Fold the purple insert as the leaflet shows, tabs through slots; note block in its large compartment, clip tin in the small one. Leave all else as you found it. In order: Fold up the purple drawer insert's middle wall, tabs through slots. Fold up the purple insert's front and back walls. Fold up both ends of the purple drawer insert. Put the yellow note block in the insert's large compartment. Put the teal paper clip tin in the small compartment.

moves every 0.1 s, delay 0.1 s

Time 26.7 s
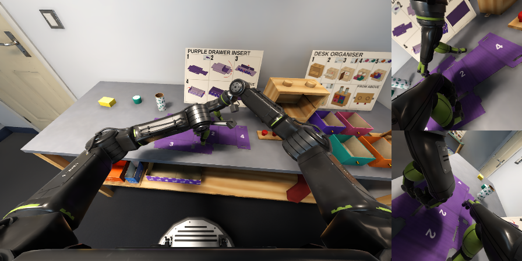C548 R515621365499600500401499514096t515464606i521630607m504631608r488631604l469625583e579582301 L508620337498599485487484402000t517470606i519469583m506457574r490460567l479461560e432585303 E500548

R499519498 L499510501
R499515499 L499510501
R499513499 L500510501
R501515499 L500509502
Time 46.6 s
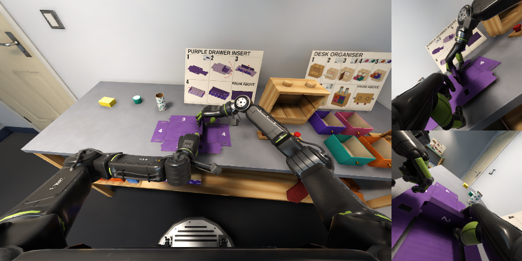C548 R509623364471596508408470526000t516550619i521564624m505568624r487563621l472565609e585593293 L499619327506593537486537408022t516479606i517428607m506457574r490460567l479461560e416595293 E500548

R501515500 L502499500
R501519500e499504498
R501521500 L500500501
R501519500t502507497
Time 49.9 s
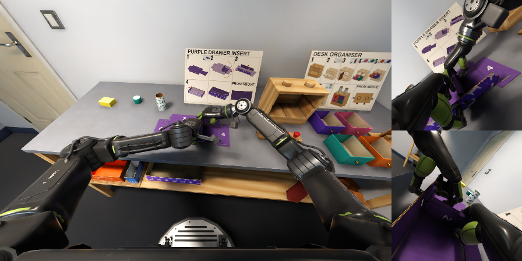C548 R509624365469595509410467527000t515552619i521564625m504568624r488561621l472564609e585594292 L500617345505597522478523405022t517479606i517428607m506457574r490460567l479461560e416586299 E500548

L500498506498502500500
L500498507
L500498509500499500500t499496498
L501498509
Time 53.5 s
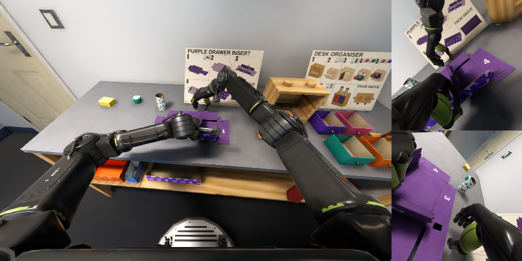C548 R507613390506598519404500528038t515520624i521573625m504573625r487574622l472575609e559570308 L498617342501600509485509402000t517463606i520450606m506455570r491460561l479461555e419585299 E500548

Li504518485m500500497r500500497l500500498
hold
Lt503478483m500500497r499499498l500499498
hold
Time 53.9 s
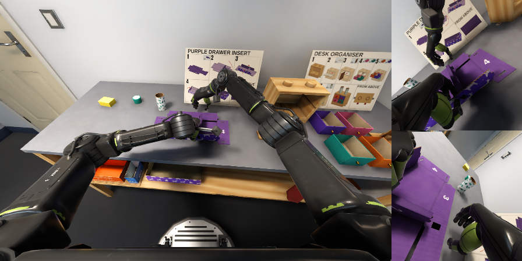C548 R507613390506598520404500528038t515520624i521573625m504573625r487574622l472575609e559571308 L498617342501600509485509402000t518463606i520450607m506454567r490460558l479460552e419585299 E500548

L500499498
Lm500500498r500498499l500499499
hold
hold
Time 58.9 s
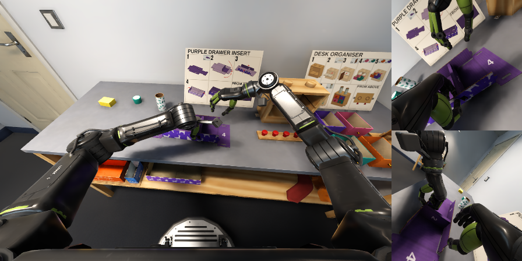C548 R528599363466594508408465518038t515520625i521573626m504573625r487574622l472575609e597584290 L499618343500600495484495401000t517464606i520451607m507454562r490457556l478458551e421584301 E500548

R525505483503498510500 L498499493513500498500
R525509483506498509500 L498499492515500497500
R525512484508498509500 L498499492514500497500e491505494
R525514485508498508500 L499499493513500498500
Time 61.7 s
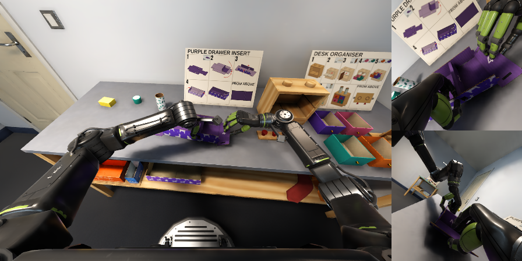C548 R535614347435575507425434507019t515521625i522554626m504556626r487554622l472559609e603600273 L499618344499600491484491402000t517464606i520451606m507454562r490457556l478458551e422583302 E500548

Rt500506499i499497499m500499499r500494499l500492500
Rt502523495i499491496m500497498r500496500l500493500
Rt504538486i498484491m501493496
Rt506543479i498482489m501490495
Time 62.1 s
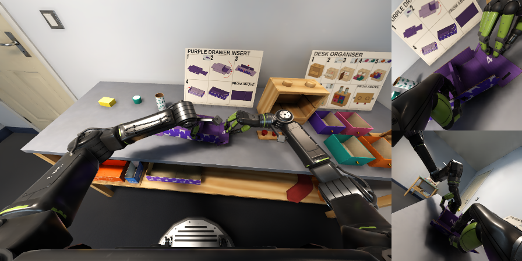C548 R535614347435575507425434508000t516534623i521546624m504550623r487548622l472550609e603600273 L499618344499600492484492402000t517464606i520451606m507454562r490457556l478458551e422583302 E500548

Rt504534482i498481487
Rt504533483i496473485m500492497r500499500l500499500
R499498499500500499500t504533483i496472484m500490496
R496499499499500494500t504534482i496471483m501490496
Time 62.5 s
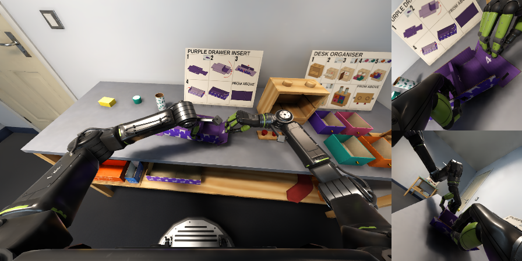C548 R535614347435575507425434508000t516536622i521547625m504547623r487548622l472549609e603600273 L499618344499600492484492402000t517464606i520451606m507454562r490457556l478458551e422583302 E500548

R492501500499499488500t505536481m501490495
R490501500499499485500
R489501499498499484500
R489502499498499484500
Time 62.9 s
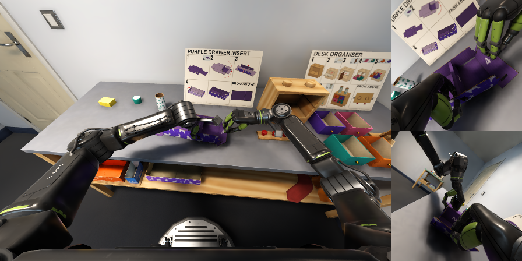C548 R533614348451587505413451509000t516535623i521546624m504545623r487547622l472549609e604595277 L498618344499600492484492402000t517464606i520451606m507454562r490457556l478458551e422583302 E500548

R488502499498500484500
R487501499498500483500t504538480i496474484m501493496
R486502499498499483500
R486504499498499485500
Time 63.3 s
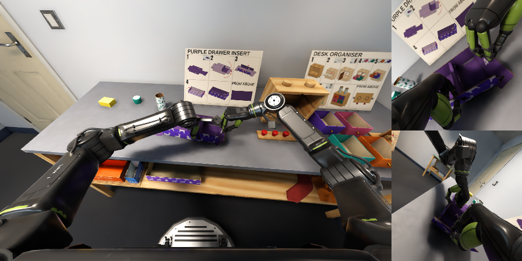C548 R530613348473596503404473510000t516535623i521546624m504545622r487547622l472549609e602588284 L498618344499600492484492402000t517464606i520451606m507454562r490457556l478458551e422583302 E500548

R487505498498499486500
R488507498498499486500
R489508498498499488500
R489509497498499490500t506540478i497478487
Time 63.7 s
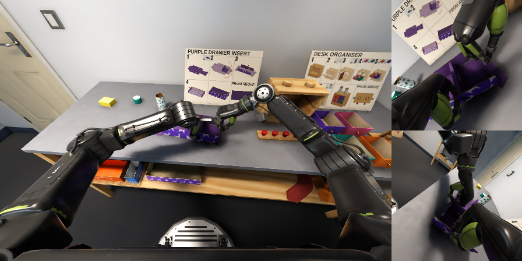C548 R527612349493600501401492510000t515534623i521545624m504544622r487547622l472549609e598583290 L498618344499600492485492402000t517464606i520451606m507454562r490457556l478458551e422583302 E500548

R491509497499499492500
R493510496
R496510496
hold
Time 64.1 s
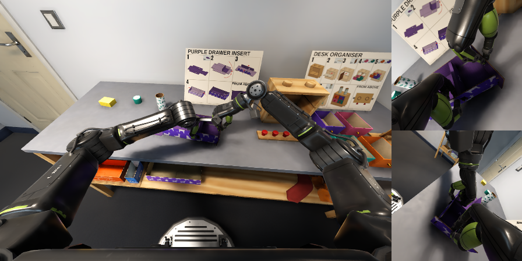C548 R526612349500600501401499510000t516534623i521545624m504544622r487547622l472549609e596582293 L498618344499600492485492402000t517464606i520451606m507454562r490457556l478458551e422583302 E500548

hold
L503499499t502488493i502510492
L503498499t500501500i500501500
L502493499t500502500i500498501
L500488500t500504500i499496500
L494482501t500509499i498486500m500500502r500501502l500501501
L486481503501501500500t499520500i497476500m500502506r500502506l501503503
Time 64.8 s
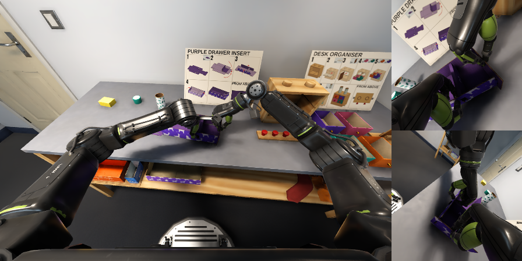C548 R526612349499600501401499510000t516535623i521545624m503544622r487547622l472549609e596582292 L498614344499600491484491402002t517468607i519448607m506454562r490457556l478458551e421581302 E500548

R497510496498500499500 L477484506505506498500t498521510i496470512m500501504r500501504l500501504e473491493
L469488509508511495500t499520516i497473518m500501508l500501503
L465490511510513494500t501513515i499484514r500502503l501501505
R497510495499500500500 L465492511511513494500t502507507m500500505r500502504
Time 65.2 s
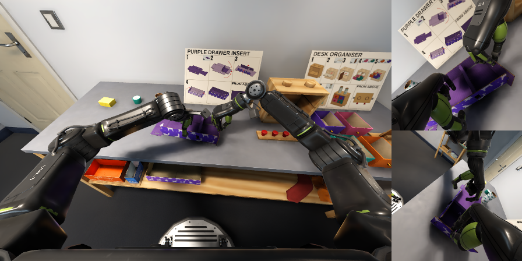C548 R526612349500600500401500511000t516534623i521545624m503544622r487547622l472549609e596582293 L487608348503600500473501404045t516493620i514411623m507456570r490459560l478460555e406579296 E500548

L466491511511513494500t500501502m500500502l501500504
R499510497499501500500 L466492512511513494500t499500500r500500502
L466492512511513494500t500501500m500500501l500500501
L466492512511514494500t499501500r500499501
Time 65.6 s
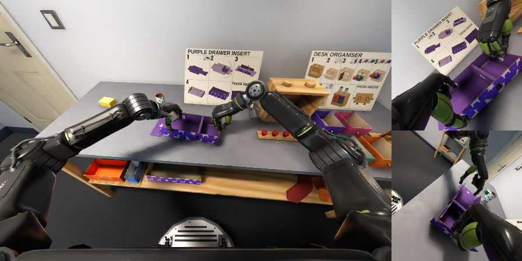C548 R526612349499600500401499513000t516535623i521545624m503545623r487547622l472549609e596582292 L473605354513598515455520413049t516497624i515409625m506456574r490461565l479461560e390578284 E500548

R499510497500500499500 L466492512511514494500r500499501
L466492512511513494500
R499510497499501500500 L465492512511513494500
L468492512511512495500
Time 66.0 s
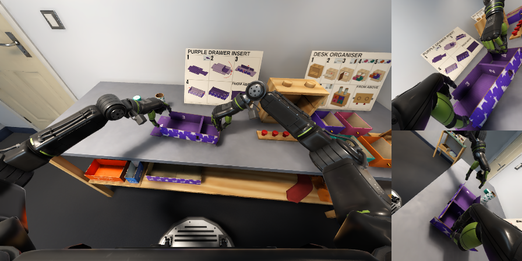C548 R526612349500600501401500513000t515535623i521545624m503545623r487547622l472549609e597582292 L459601360526593527441537428050t515498624i515409626m506456574r490460566l479461560e380575273 E500548

L480494508507507497500
hold
hold
L501500499
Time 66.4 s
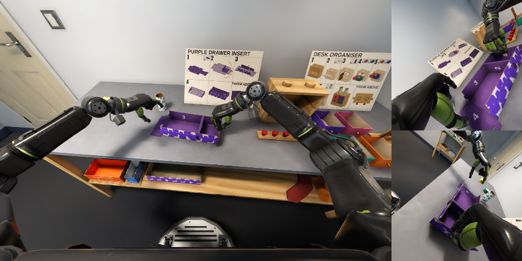C548 R526612349499600501401499514000t515535623i521545624m503545623r487547622l472549609e597582292 L452599363532589532437545437050t515498624i515410626m506456574r490460566l479461560e379575271 E500548

L500501500500501500500
R501511496500500503500 L497507504502505498500
R504511496501500507500 L494513508503508496500
R506510496501500509500 L493515510503509495500
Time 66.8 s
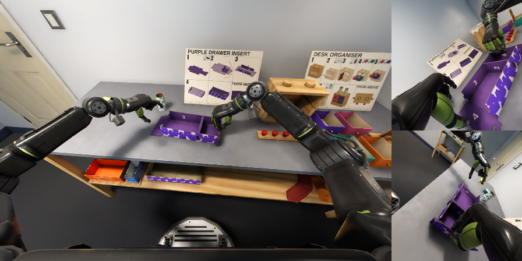C548 R526612349496600502401496514000t515535623i521546624m503545623r487547622l472549609e598583290 L451602364535588532435547441050t515498624i515410626m506456574r490460566l479461560e380578271 E500548

R507510496502500510500 L493515511503510496500
R506511496502499510500 L493515511504510496500
R506511496501499509500 L493516510504510496500e516517511
R503510497500500505500 L493516510504510496500e517513514
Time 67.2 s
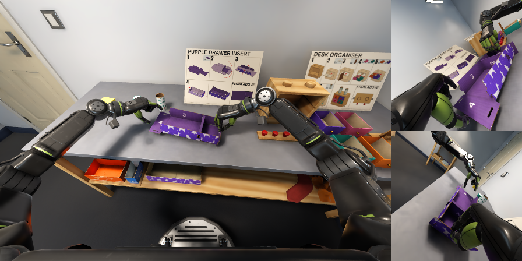C548 R528612349481598505403481513000t515536623i521546624m503546623r487547622l472549609e602587285 L448609369546584530431555454050t515498624i515410626m506456574r490460566l479461560e387587275 E500548

R501510497 L495515509503510496500
L506511503502506496500
L517507497502502497500
R499509497 L521503494
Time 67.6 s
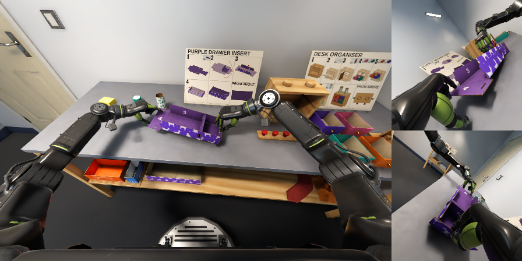C548 R528612348478597505404477514000t515536623i521546624m503546623r487547622l472549609e603588284 L449614371555579527430561464050t515498624i515410626m506456574r490460566l479461560e393591278 E500548

R498509498499499497500 L519499495
R496509498498499494500e496496506 L514496497499500501500
R494509498497500492500e495493508 L508492498499500502500
R493510498497500490500 L505490499499500503500
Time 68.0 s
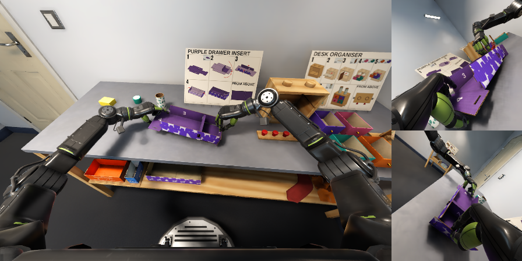C548 R528612349483598504402483514000t515536623i521546624m503546623r487547622l472549609e601585287 L456614369555579527429561464050t515498624i515410626m506456574r490460566l479461560e392591278 E500548

R493510498497499489500 L506491499498500504500t500499500
R493510498497499490500 L508492499498500504500
R494511498497499492500 L509493498498500504500
R495511498498499493500 L510494498498499504500
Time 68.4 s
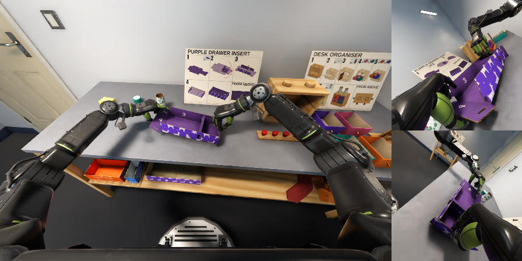C548 R526612349496600502401495514000t515535623i521546624m503546623r487547622l472549609e599582291 L459611369551583525426556463050t515498624i515410626m506456574r490460566l479461560e392589280 E500548

R496511497498500494500 L511495498498500504500
R497511497498500496500 L511496498498500504500t501498501
R498512497498499497500 L511497498498500504500
R499512497499499498500 L510499498499500503500e500492505
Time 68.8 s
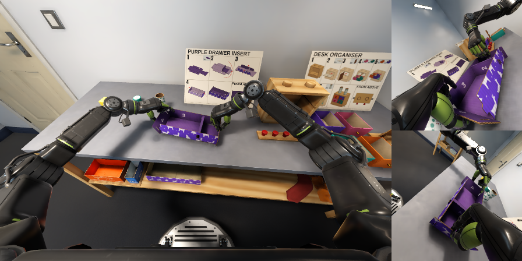C548 R525612349504600500401504515000t515535623i521546624m503546623r487547622l472549609e595580294 L463609368545587522423550461050t515497625i515410626m506456574r490460566l479461560e392585282 E500548

L509500498499500502500e500494504
L508501498
L509501498t501497500
L509502498
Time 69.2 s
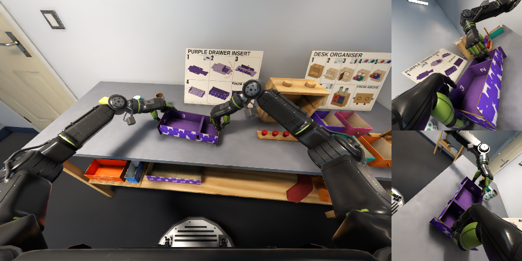C548 R525612350505600500401505514000t515535623i521546624m503546623r487547622l472549609e595580294 L467610368542588521421547460051t513499625i515410626m506456574r490460566l479461560e393584284 E500548

L509502497t503495500
Lt505492501
L505499498500500500500t507490501
Lt508490501
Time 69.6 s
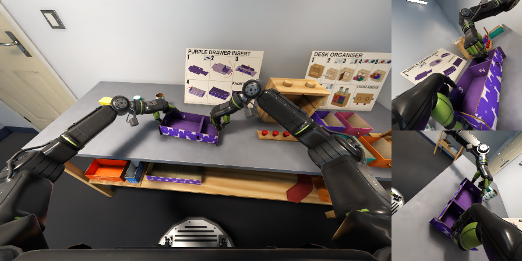C548 R525612350505600500401505514000t515535623i521546624m503546623r487547622l472549609e596580294 L469610367542588521421547460054t511502623i515410626m506456574r490460566l479461560e393584284 E500548

Lt508489501
R500511496t504531486i498483491m502494497 L504500499t508489501
R500506496t501511496i499494497m501498499 L501501500t509488501
R501501496t500499500i500501500m499501500r500501500l500501500 L498500500t509488501
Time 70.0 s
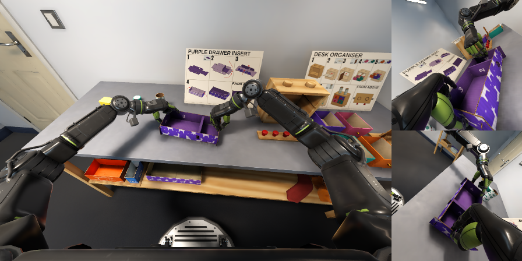C548 R525612350505600500401505514000t515535623i521546624m504546623r487547622l472549609e596580294 L468610367541589522421546460053t512500624i515410626m506456574r490460566l479461560e393584284 E500548

R500500497t500497500i500503501m498503500r500504500l500504500 L496498500t508489501
R500499498t500497500i500505501m499506500r500506500l500505500 L494494500
R499497498t500486500i500524502m498522502r499519501l500520500 L493486501
R500493498t500472500i500529501m499532502r499529501l500526501 L493479503500499500500t502498500
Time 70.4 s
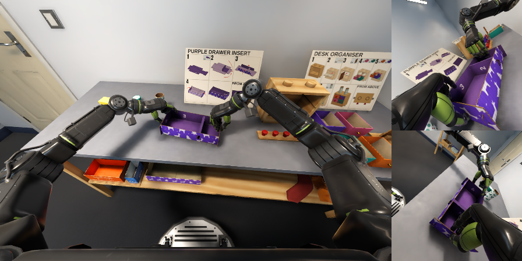C548 R525611348505600499401506514004t515530623i520549625m503549623r487551622l472552609e595580294 L466610367542588521421547460044t519492625i515410626m506456574r490460566l479461560e392583283 E500548

R500486499t500473500i500528500m501525502r501524500l500527500 L495483501499493503500t498503500
R500479500501501500500t500489500i500517499m502517500l501515499 L499489499497487506500t495507500
R499479501503506501500t500502500r501509499l501508499 L501491498497484508500t495507500
R498483502505511503500l501505499 L502491498497484508500
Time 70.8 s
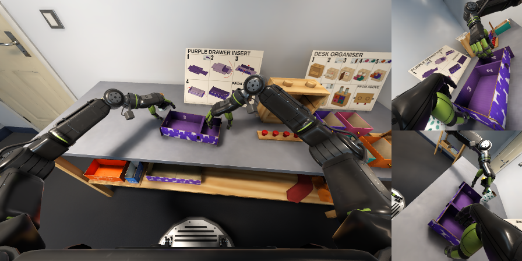C548 R525605349505600500401505516063t515504624i521583626m504582625r488580622l472583610e596577294 L464603368533591523424541449046t517494625i515410626m506456574r490460566l479461560e388576283 E500548

R497486504506514503500t500503500 L502491498497484507500e496480503
R496487505506514503500l500501500 L502492498497484507500e499482505
R495489506507514503500 L501492499497484507500
R494492508507514503500 L500493499497483508500
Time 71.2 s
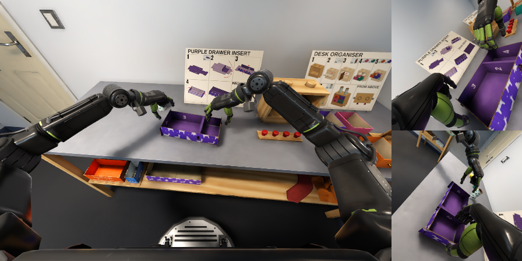C548 R523599351501600509407498536061t515508624i521585625m504585625r488585622l473587609e599576293 L464600368516595526435530430049t516497625i515410626m506456574r490460566l479461560e388568285 E500548

R492496510506514503500 L499493499497483508500
R491498511506514503500 L498494499497484507500
R490498512507514503500 L497495500497484507500
R489497513507514503500 L496496499497483508500
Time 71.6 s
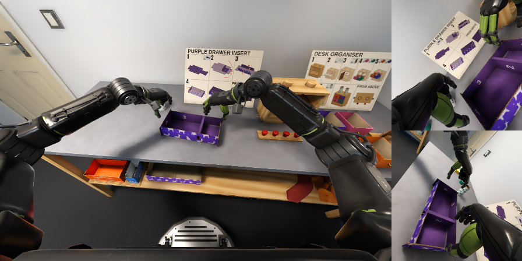C548 R519597356499598519417489554061t515508624i521585625m504585625r488585622l473587609e597578293 L462597368500597523452520414049t516497625i515410626m506456574r490460566l479461560e392565289 E500548

R488495513507514503500 L496494499497483508500
R489494513507513502500 L496493500498485508500
R493495508504508501500 L498495500499491505500
hold
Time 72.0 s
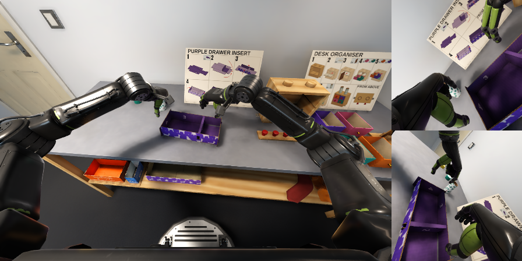C548 R514595363500596528429480568061t515508624i521585625m504585625r488585622l473587609e593579295 L460595368484597518472513405049t516497625i515410626m506456574r490460566l479461560e397563294 E500548

hold
hold
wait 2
Lt499502500i501497500m499500504
Lt499507500i504492500m499497522
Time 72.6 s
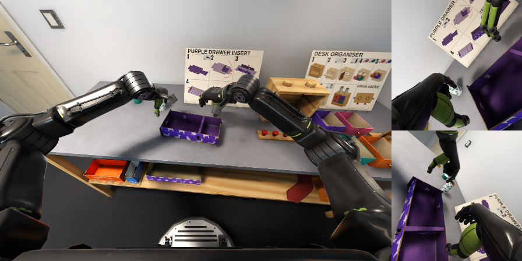C548 R514595363500596529430480568061t515508624i521585625m504585625r488585622l473587609e593579295 L460595368484597517473512405050t515497625i515409626m506456575r490460566l479461560e397563294 E500548

Lt500512499i506490500m499475542
Lt500512498i506491499m500451542
Lt500508498i505493499m501444525
Lt500504499m502466507
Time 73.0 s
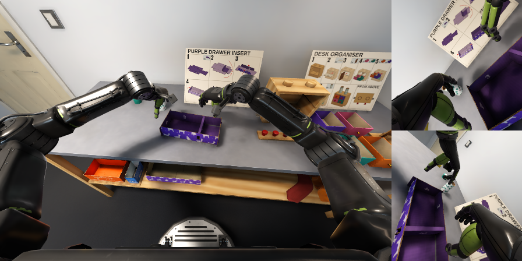C548 R514595363500596529430480568061t515508624i521585625m504585625r488585622l473587609e593579295 L460595368484597517473512405092t515510623i523396625m505411625r490460566l479461560e397563294 E500548

Lm501483500
hold
hold
hold
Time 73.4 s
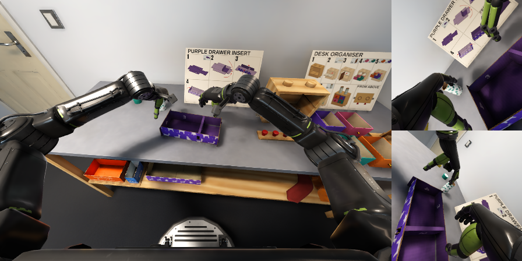C548 R514595363500596529430480568061t515508624i521585625m504585625r488585622l473587609e593579295 L460595368484597517473512405096t515512623i524394624m506394625r490460566l479461560e397563294 E500548

hold
Rt500497501i501504501m500502501r500497499
Rt500490501i502511501m501508501r500479493l501489501
Rt500484500i502517500m502515501r501462476l505464492
Rt500484498i502515498m502518500r502462454l507453468
Rr502480458l504468453
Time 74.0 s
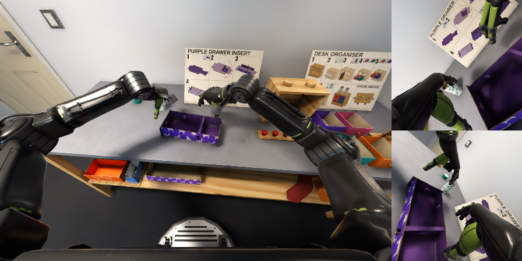C548 R514595363500596529430480568094t515492624i523602625m505600626r489545594l478548598e593579295 L460595368484597517473512405096t515512623i524394624m506394625r490460566l479461560e397563294 E500548

Rm501506499r501494476l501491463
Rr500499493l500501485
Rr500500498
Rr500500498l501500498
Rr500500498
Rr500500498l500500498 B501505500
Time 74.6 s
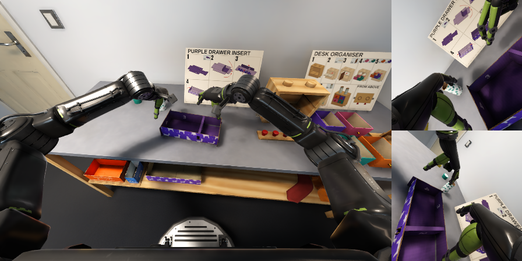C548 R514595363500596529430480568096t515488623i524605624m506606625r490540569l479539561e593579295 L460595368484597517473512405096t515512623i524394624m506394625r490460566l479461560e397563294 E500548

Rr500500498 B503514500
L498499499 B506524500
Rr500501499 B508534500
B510543500
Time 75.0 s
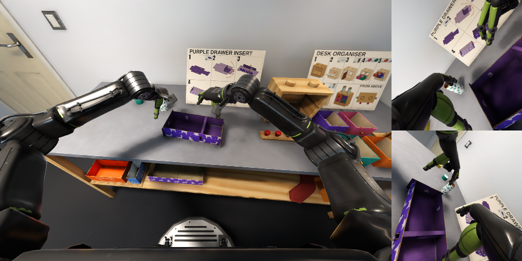C548 R513595363500596529430479568096t515488623i524605624m506606625r490540567l479539560e589579296 L459595368483597517473512405096t515512623i524394624m506394625r490460566l479461560e393563295 E500548

B512550500
B513556500
B514559499
B514561499
